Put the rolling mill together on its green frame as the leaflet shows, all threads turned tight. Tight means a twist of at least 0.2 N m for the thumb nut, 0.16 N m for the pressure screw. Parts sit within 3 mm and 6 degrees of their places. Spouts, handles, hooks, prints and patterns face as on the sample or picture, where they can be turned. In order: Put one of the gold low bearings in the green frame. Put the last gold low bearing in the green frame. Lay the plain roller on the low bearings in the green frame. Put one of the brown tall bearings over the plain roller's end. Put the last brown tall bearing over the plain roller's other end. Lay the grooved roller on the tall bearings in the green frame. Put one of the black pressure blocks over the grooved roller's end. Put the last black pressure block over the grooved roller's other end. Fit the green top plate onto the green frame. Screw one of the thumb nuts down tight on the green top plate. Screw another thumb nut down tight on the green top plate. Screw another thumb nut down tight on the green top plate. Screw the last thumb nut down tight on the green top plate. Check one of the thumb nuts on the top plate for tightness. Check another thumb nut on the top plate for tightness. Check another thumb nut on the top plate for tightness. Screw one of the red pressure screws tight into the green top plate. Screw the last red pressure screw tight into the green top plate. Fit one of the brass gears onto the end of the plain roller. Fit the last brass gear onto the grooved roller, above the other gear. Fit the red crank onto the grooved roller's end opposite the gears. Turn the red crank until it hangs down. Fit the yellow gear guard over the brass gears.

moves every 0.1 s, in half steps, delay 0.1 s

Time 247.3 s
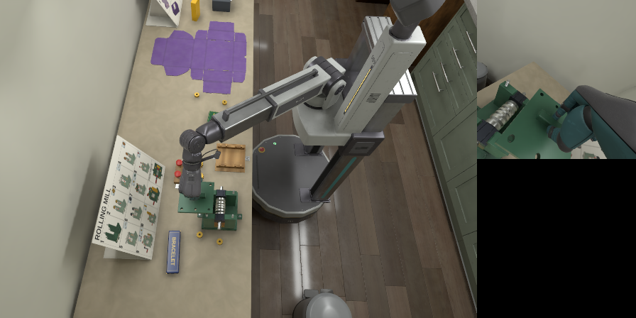C562 R480782366499600501495501400000t515535621i517559622m507533570r492528564l483531556e496736409

R571494500
R563502498
R552504500
R540506500
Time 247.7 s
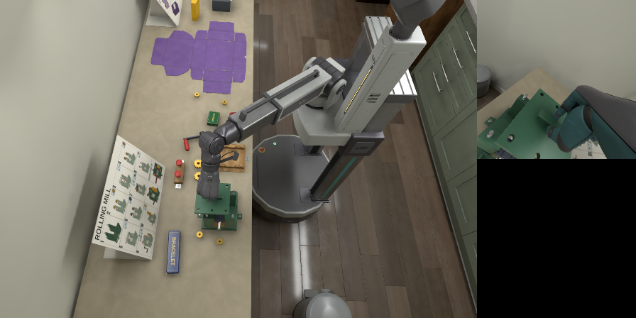C562 R494784365498600501494501400000t516535621i517559622m507533570r492528564l483531556e511737409

R532506500
R519504500
R509502503500500500500
R503496503
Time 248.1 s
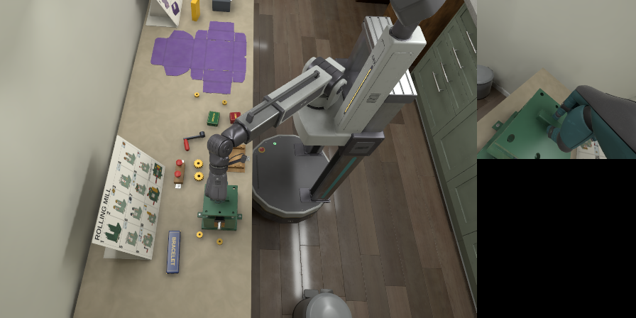C562 R500787365498600501494501400000t516535621i517559622m507533570r492528564l483531556e517740409

R501492502
hold
hold
hold
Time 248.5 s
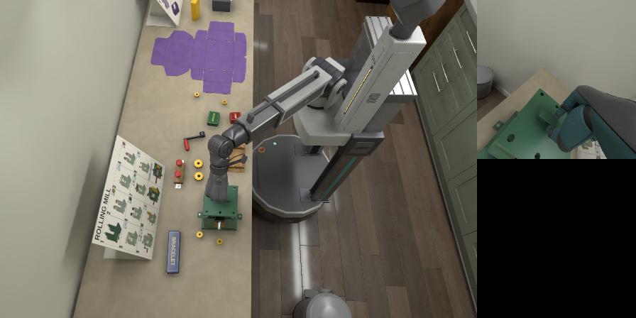C562 R501787365498600502494501400000t516535621i517559622m507533570r492528564l483531556e518740409

R499492503
R499494503t507537478i507465483
R499496503
R499498503
